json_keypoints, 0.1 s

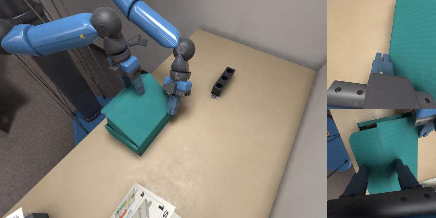R 470 32 163, 17 0 -99, 99 0 17, 59. L 613 74 77, 20 -56 -80, -97 0 -24, 3. Base. Camera 801 -211 617, -34 42 -84, 80 60 -3
{"right": {"points": [449.7, 31.5, 281.0, 431.2, 32.1, 156.1, 508.6, 32.0, 169.4]}, "left": {"points": [588.9, 141.5, 173.5, 602.0, 74.0, 74.4, 624.2, 74.1, 80.0]}, "base": [0.0, 0.0, 0.000]}

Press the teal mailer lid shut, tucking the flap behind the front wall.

{"right": {"points": [444.9, 31.6, 277.5, 431.9, 31.9, 151.9, 508.6, 32.0, 168.5]}, "left": {"points": [588.6, 141.9, 172.4, 600.0, 74.4, 72.9, 625.7, 74.5, 79.4]}}
